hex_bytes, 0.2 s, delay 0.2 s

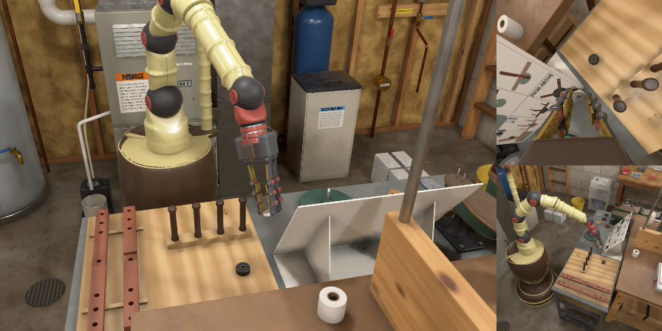R 55 657 891, 19 91 -37, -85 35 40, 28. Base. Camera 793, 1 52 85, 100 -1 0

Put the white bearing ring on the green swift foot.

5DE6B57A0758755690DCF800800800
